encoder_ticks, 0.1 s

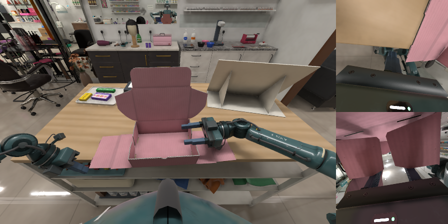R joints 46 55 -68 102 -26 47 -98, 407 -69 926, -5 99 -11, -100 -5 -2, 62. L joints 97 92 -123 119 -77 54 -160, 315 326 821, 4 -44 -90, 5 -89 44, 0. Torso joints 362. Base. Head 0 41. Camera 113 0 1298, 75 0 -66, 0 -100 0
2576,2669,1271,3208,1747,2588,929,62,3153,3090,644,3403,1169,2665,232,0,362,0,0,2048,2047,2517

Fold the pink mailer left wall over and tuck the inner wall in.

2572,2668,1269,3206,1746,2589,925,63,3152,3084,645,3408,1164,2662,244,0,362,0,0,2048,2046,2517
